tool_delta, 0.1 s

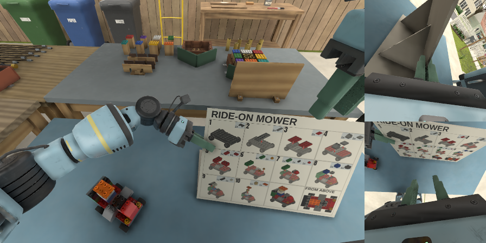R 226 156 181, 0 100 0, 98 0 20, 35. L 82 386 273, 87 37 -32, -10 -50 -86, 3. Base. Head -7 46. Camera 1297, 0 72 70, 100 0 0

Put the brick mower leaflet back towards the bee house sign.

R500500500 L496497503501499500497 B500500500 E501500
